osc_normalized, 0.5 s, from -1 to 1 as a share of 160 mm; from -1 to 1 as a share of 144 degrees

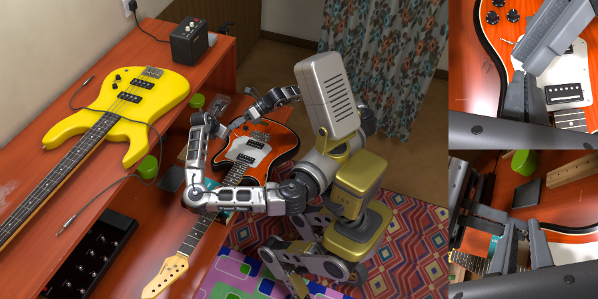R 457 38 178, 44 77 -46, 49 -63 -60, 14. L 459 65 165, -1 -63 -77, -100 3 -2, 2. Base. Camera -360 962 1368, 47 -50 -73, -75 -66 -3

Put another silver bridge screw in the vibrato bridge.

[0.006, 0.011, -0.009, 0.000, 0.000, 0.000, 0.99, 0.000, 0.000, 0.000, 0.000, 0.000, 0.000, 1.00, 0.000, 0.000, 0.000]
